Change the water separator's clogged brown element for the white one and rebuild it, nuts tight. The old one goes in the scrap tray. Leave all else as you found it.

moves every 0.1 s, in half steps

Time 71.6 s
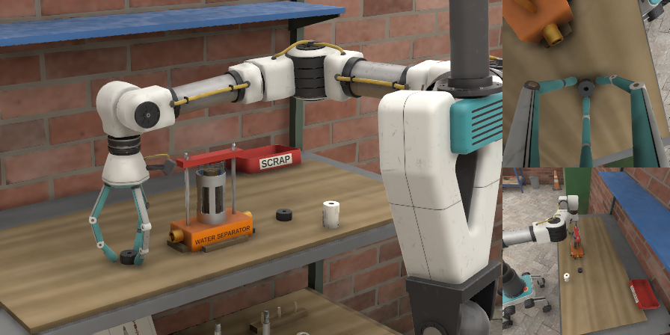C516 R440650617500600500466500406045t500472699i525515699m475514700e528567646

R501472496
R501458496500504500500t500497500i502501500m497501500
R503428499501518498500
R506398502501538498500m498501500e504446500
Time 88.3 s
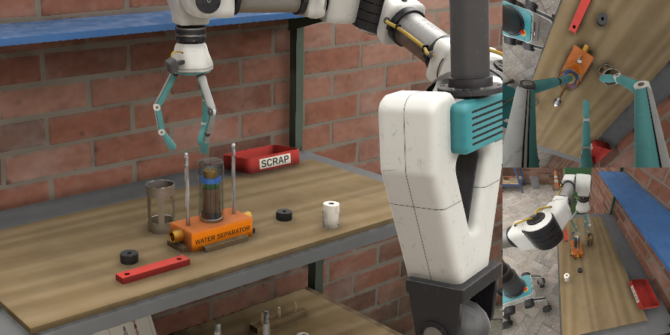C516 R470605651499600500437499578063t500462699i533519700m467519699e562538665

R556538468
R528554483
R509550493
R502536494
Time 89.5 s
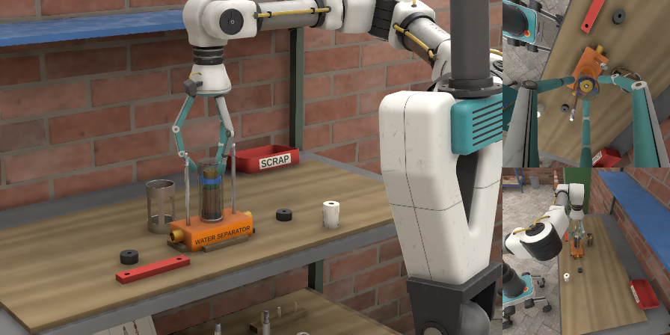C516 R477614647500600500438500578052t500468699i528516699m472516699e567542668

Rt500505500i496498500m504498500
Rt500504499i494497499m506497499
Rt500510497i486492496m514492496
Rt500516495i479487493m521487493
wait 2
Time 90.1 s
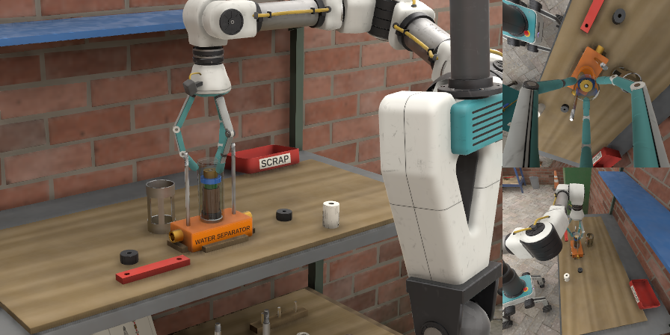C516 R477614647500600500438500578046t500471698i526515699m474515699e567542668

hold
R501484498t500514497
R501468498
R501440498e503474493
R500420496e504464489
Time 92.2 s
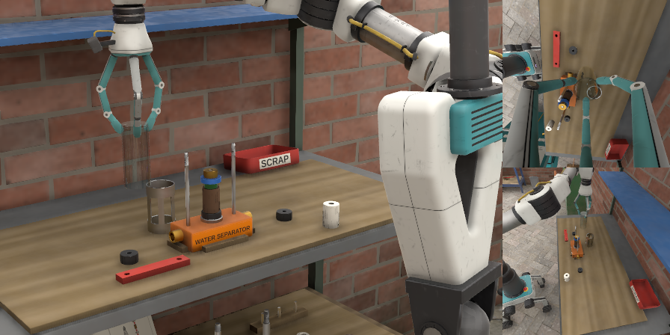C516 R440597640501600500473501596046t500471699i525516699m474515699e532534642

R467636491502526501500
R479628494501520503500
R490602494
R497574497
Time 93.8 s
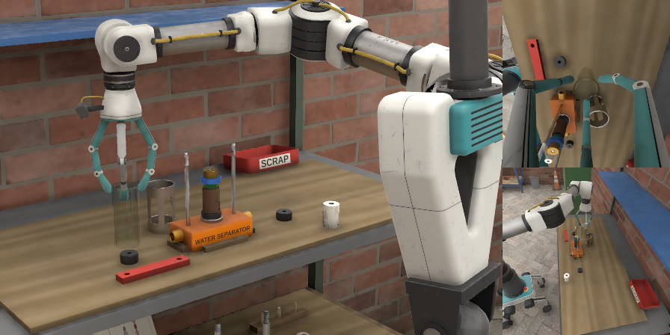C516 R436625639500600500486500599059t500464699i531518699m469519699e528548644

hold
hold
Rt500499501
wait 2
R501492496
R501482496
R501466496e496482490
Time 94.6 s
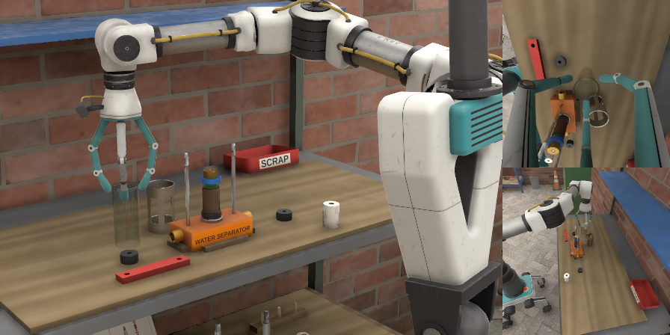C516 R436624639500600500486500599062t500462700i532519699m468519699e528547644

R503450497500502500500t500503500i498499500m502499500
R515430500500508500500t500509500i493496500m507496500
R533418503500516500500t500502500i499499500m501499500
R553416508500528500500t500506499i493496499m507496499
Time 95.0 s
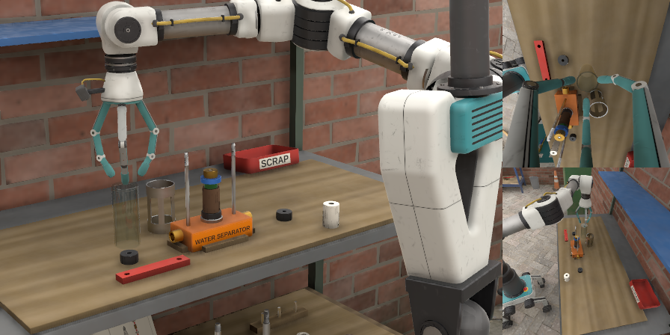C516 R437615639500600500489500599052t500468700i528516699m472516699e530542644

R568420512500536500500t500503500i498499500m501499500
R579430512500542500500t500505500i496498500m503498500e566448539
R585438513498544499500t500504501i497498501m503498501
R592448513498546499500t500503500
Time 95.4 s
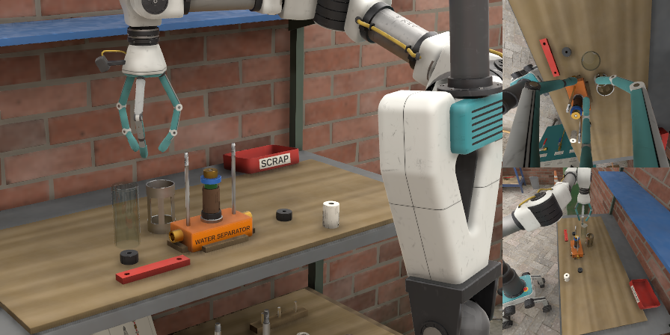C516 R449603642499600500511500599043t500473700i524514699m475514699e542533651

R595458514499546497500t500506499i494497499m506497499
R599472516501546498500t500500499i499500500m501499500
R599488516501546498500t500499500
R594514514501546498500
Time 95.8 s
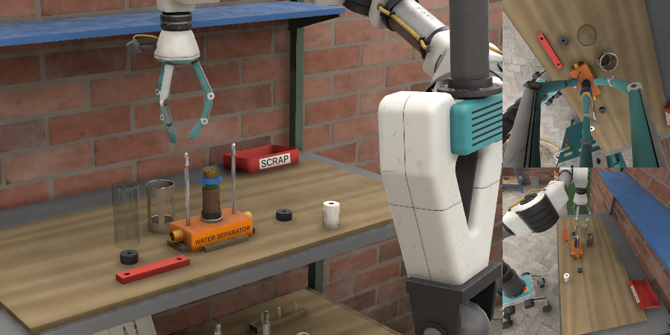C516 R464598645499600500536500593037t500475699i521513699m479512699e556527658

R584540512498544499500i501500500e575504539
R564568508498538499500e554516532
R542584504498530499500e535526527
R523584501501520498500
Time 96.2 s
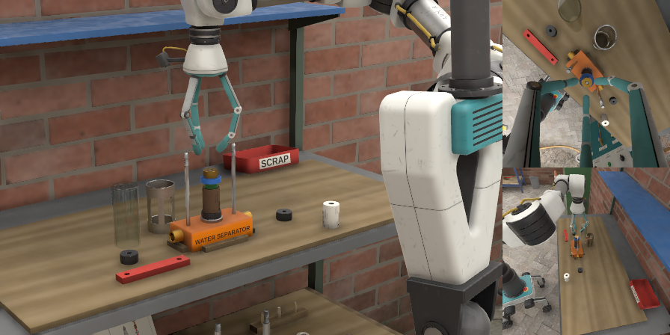C516 R476607647499600500556500583038t500475699i522513700m478512699e567529663

R510570497
R501546496
R501528496500500500500
hold
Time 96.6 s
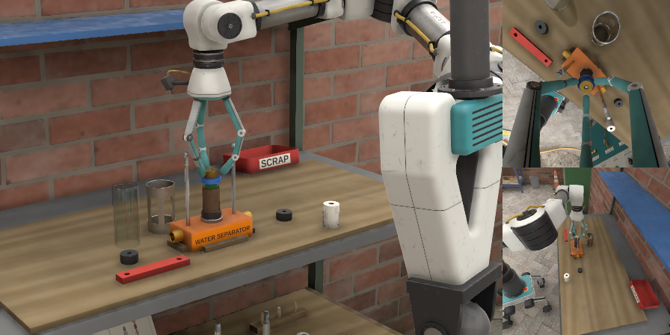C516 R477616647500600500560500580038t500475699i522513700m478512699e567532665

hold
hold
Rt500502500i497499500m503499500
Rt500508500i493496500m507496500
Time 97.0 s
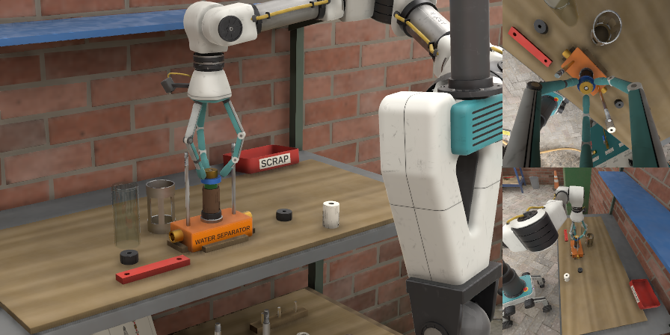C516 R477617647500600500559500580035t500476699i520512700m480512699e567533665

Rt500503500i498499500m501499500
Rt500505499i493496498m507496498
Rt500511497i486492495m514492495
Rt500516495i479488493m521488493
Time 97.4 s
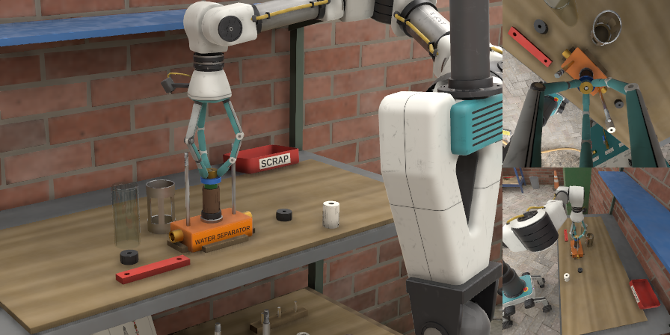C516 R477617647500600500559500581022t500483699i516509699m485508699e567533665

Rt500512496i484490494m516491494
Ri484490494
Rt500512496i483490493
Rm516491494
Ri482490493m517491494
Rt500513496
Ri481490493m518491493
R499498497500484500500
R499498497500456500500t500514495i480489492m519490492
R499498497500430500500e500516506
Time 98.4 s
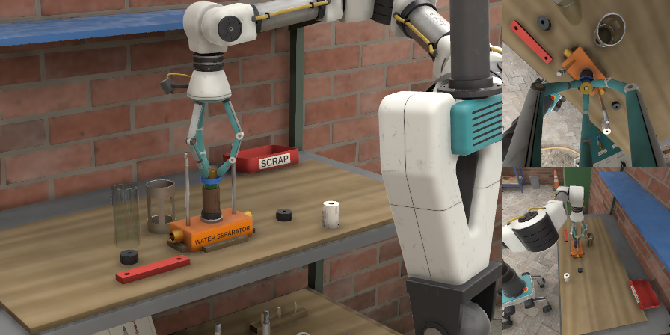C516 R477617647500600500549500587022t500483698i515510699m484507699e567533665

R501498496500414500500m521491492
R501498496500424500500i482487493m522492492
R501498496500450500500
hold
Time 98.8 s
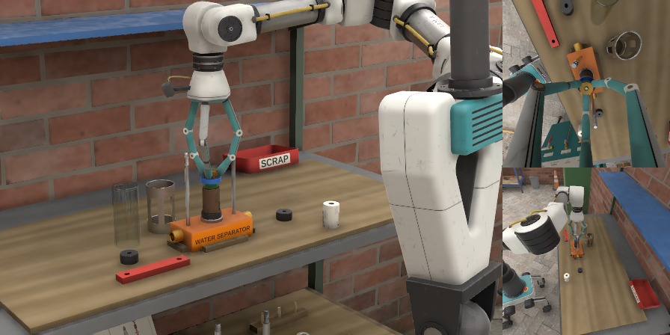C516 R477617647500600500513500599022t500483698i515510699m485508699e567536666

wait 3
Rt500510497i485490494m517494494
Rt500503499i495497498m506498498
Rt500499500i501500500m499500500
Rt500499500i501500500m499501500
Rt500498500i501501500m499501500
Rt500498500i502501500m498501500
Rt500497500i502501500m498501500
Rt500498500i502501500m498501500
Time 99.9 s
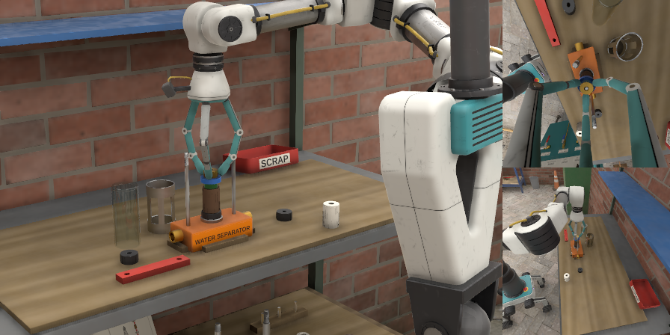C516 R477617647500600500511500599030t500479698i518512699m481510699e567536666

R501496498500504500500t500498500i502501500m498502500
R501496498500528500500t500498501i502500500
R501496498500558500500t500498501e500488496
R501498496500580500500
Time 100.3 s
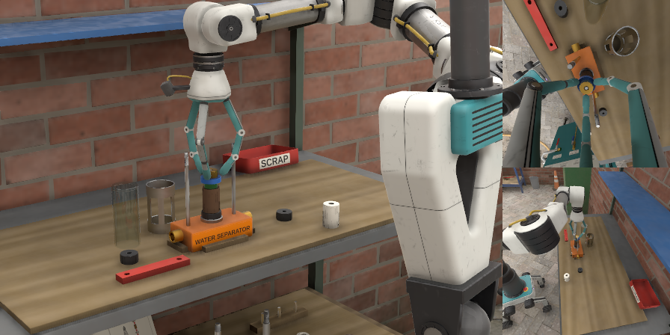C516 R477617647500600499529500596035t500476699i521512699m479511699e567535666

R500498496502586501500t500502500i498499500m502499500
R500498496502564501500t500508500i493496500m506497500
Rt500501500i499499500m501500500
R501498498t500506498i492495498m508496498
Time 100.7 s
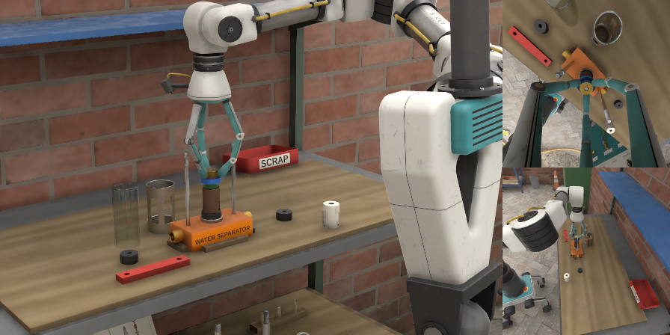C516 R477617647500600500559500581027t500480699i517510699m482510699e567533665

Rt500512496i484491494m516491495
Rt500516495i479488492m521488492
R501496496500496500500
R501496496500472500500m519489493
R501496496500442500500i481490493e500510504
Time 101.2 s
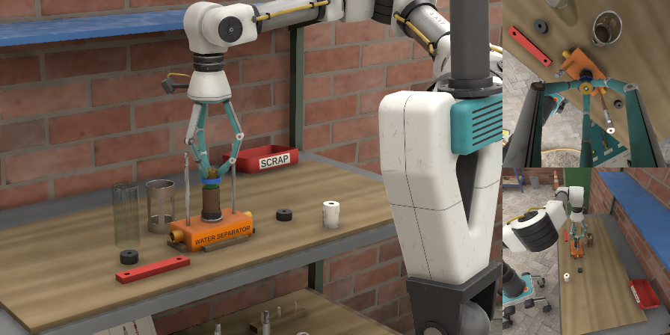C516 R477618647500600500557500582022t500483698i515508699m485509699e567533665

R501496496500420500500t500510498i488493496m512492496
R501496496500414500500
R501496496500436500500
Rt500510497i486492495m514491495
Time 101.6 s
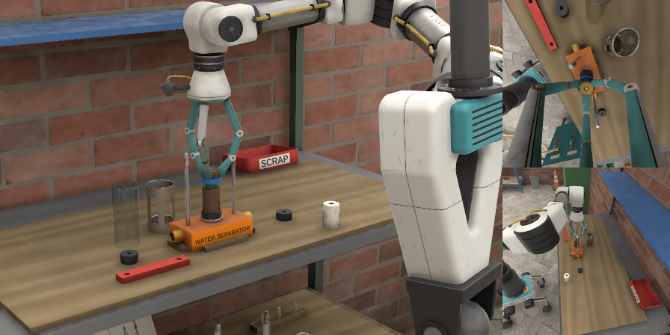C516 R477617647500600500517500599022t500483699i515509699m484509699e567535666

Rt500511496i485491494m515491494
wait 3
Rt500506498i493495497m508495497
Rt500501500i500500501m500500501
Rt500499500i501501500m499500500
Rt500499500i501501500m499501500
Rt500498499i501501499m498501499
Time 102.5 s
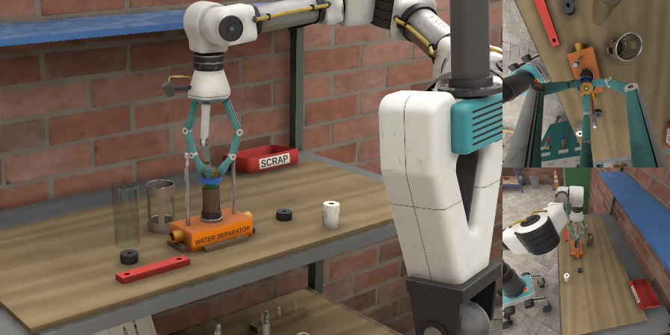C516 R477617647500600500511500599027t500481699i517510699m483510699e567536667

Rt500497500i502501500m498501500
Rt500497500i502501500m498501500
Ri503501500m498501500
R499490497t500498500m498501500
R499474497
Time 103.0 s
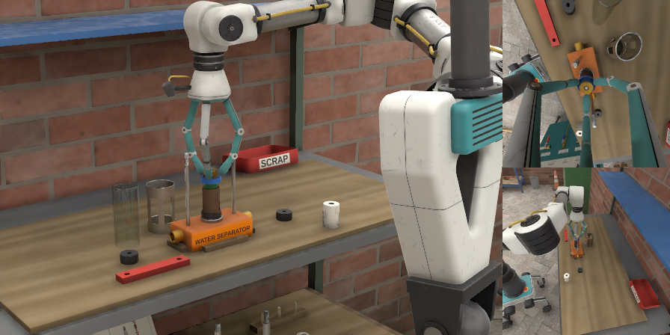C516 R477617647500600500511500599034t500477699i520512699m480512699e567536667

R500466496t500504501i495497501m504497501
R501472496t500510501i491495501m509495501
R501484496t500503500i495497499m505497499
Rt500501500i498499500m501499500
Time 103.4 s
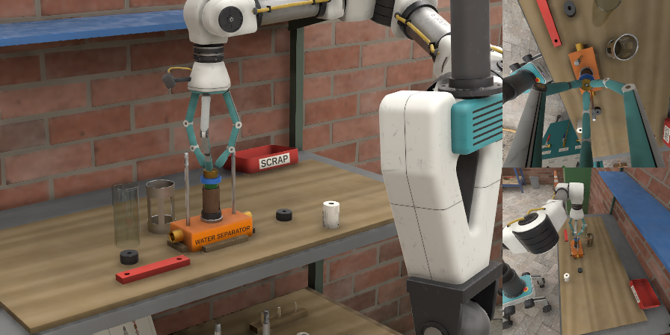C516 R477613647500600500511500599020t500483699i513508699m486508699e567534666

Rt500501500i499499500m501499500
Rt500508498i491495497m509495497
Rt500502500i498499500m502499500
Rt500501500i497499500m502499500
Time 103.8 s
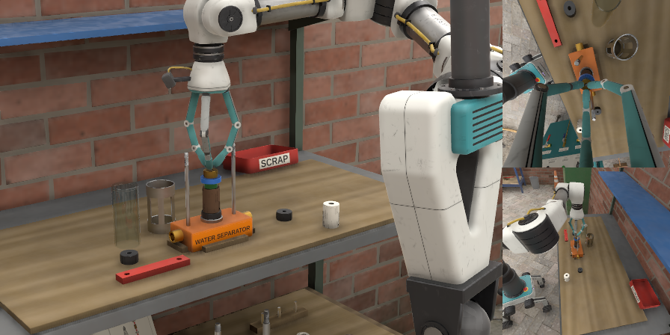C516 R477613647500600500511500599011t500487699i509505699m490506699e567534666

Rt500506498i492495497m508496497
Rt500500501i502501501m499501501
R501504498
R501514498i506504502
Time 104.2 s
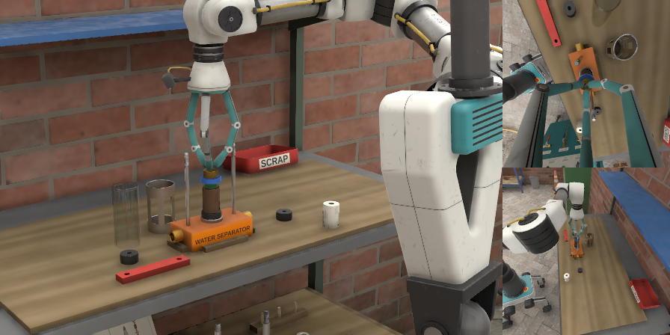C516 R477613647500600500511500599012t500487700i511506700m490506700e567534666

R501518498500486500500t500499500
R500514496500462500500e499512504
R500512496500426500500e496516505
R500510496500392500500m499501501e501524509
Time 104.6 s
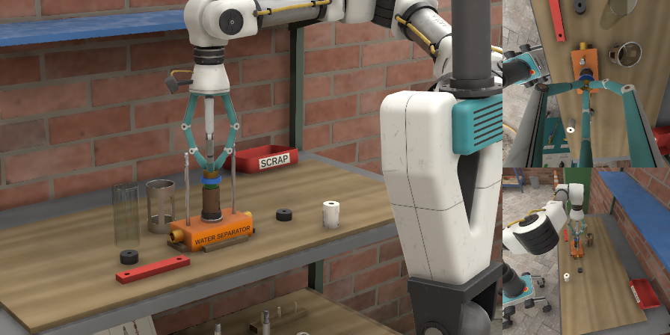C516 R477614647500600500488500599013t500487700i510507699m489505699e567535666

R499510497500368500500m499502501e500530511
R501510498500356500500i502499501e500530511
R501510496501350498500
R501510496501348498500m499504502
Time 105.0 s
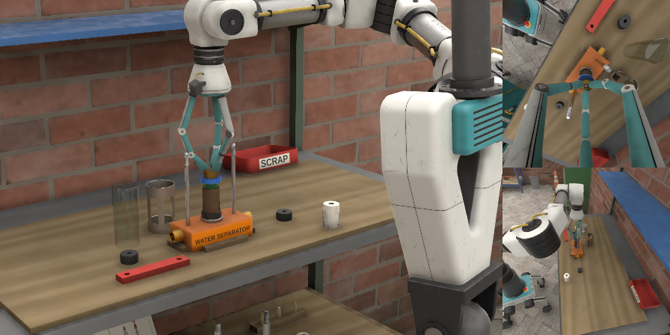C516 R477614647500600500421499562013t500486699i510507699m488505699e567539668

R501510496501348498500i503500502m499504502e496532509
R501510496501348498500e499528508
R501510496501348498500m499505502e499526508
R501510496501348498500i504500502e499526508
